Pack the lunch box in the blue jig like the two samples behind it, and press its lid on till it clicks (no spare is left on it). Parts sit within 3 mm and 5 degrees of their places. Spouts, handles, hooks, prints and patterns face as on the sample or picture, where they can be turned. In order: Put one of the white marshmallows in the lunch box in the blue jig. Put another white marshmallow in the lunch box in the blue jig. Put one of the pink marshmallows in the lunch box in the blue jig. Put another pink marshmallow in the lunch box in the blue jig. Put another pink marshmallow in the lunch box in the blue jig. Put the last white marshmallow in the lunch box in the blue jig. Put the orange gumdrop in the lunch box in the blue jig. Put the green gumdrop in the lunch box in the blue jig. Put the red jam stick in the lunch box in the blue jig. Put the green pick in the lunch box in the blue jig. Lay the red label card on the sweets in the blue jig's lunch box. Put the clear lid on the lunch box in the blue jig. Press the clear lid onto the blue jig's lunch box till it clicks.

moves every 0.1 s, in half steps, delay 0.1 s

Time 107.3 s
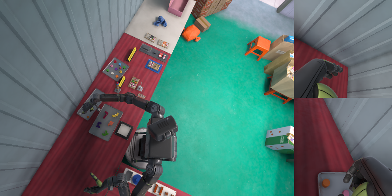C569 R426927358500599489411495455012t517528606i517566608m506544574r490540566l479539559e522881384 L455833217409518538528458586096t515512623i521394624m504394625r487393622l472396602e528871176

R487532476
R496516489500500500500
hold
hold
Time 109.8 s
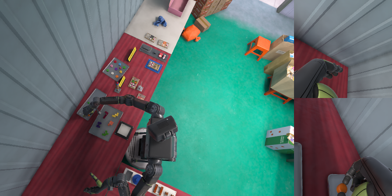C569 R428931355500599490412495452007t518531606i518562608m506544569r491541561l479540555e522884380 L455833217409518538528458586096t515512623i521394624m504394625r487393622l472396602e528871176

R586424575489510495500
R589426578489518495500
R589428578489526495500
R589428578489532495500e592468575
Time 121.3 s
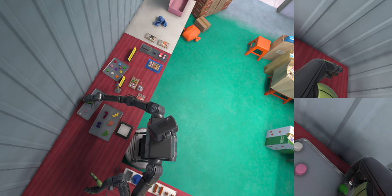C569 R421940387493599493404495526007t518530606i518561608m506544569r490540562l479540556e524886380 L455833217409518538528458586096t515512623i521394624m504394625r487393622l472396602e528871176

R505476503
R513456511
R530440530495500502500
R546428548490500502500
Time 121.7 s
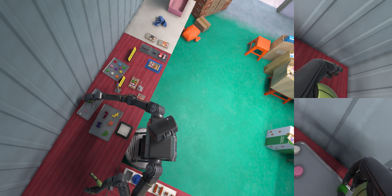C569 R423934389492599493404494526007t518531606i518562608m506543569r490541561l479540555e525886382 L455833217409518538528458586096t515512623i521394624m504394625r487393622l472396602e528871176

R561420567485504504500
R570416576480508506500
R575420580477512507500
R575422580477516507500
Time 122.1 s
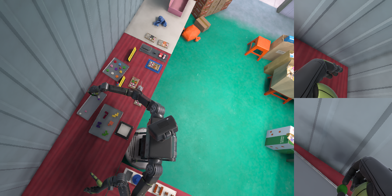C569 R434919401489598484405494530007t518531606i518562608m506543569r490541561l479540555e537885395 L455833217409518539529458586096t515512623i521394624m504394625r487393622l472396602e528871176

R580428583479522508500
R583434582480524508500
R588442584482526509500
R591452584483528507500
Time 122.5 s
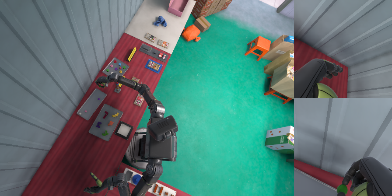C569 R450903418479593471411494545007t518531606i518562608m506543569r490541561l479540555e553882406 L455833217409518538528458586096t515512623i521394624m504394625r487393622l472396602e528871176

R597462584486532506500
R602474584490534506500
R603486581493534505500
R605494581493534505500
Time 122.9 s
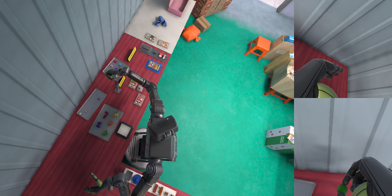C569 R473895439465588469426494567007t518531606i518562608m506543569r490541561l479540555e571881411 L455833217409518538529458586096t515512623i521394624m504394625r487393622l472396602e528871176

R606500580496536505500
R609504579497536501500
R609506577498536499500
R611510573501538498500
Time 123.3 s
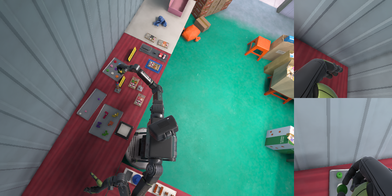C569 R495894456455586477446495584007t518531606i518562608m506543569r490541561l479540555e585885407 L455833217409518538528458586096t515512623i521394624m504394625r487393622l472396602e528871176

R613522565503538495500
R615534560502536492500
R615544555503536490500
R614548553502536487500
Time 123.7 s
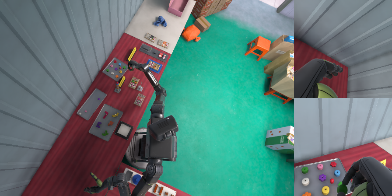C569 R519899471453588490471495596007t518531606i518562608m506543569r490541561l479540555e594889401 L455833217409518538528458586096t515512623i521394624m504394625r487393622l472396602e528871176

R613548552502534486500
R613550552502532483500
R612550549502530481500
R612550549501528480500
